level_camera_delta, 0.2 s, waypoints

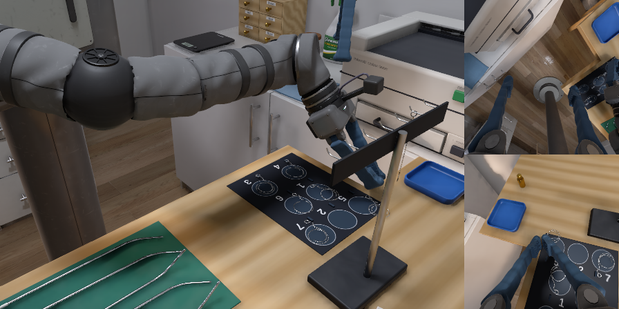R 248 438 594, 56 77 -30, -45 -3 -89, 2. L 233 288 875, 0 100 0, -19 0 -98, 124. Camera 477, 0 54 84, 100 1 0

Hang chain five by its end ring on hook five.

R501510499512509498504 L500500500
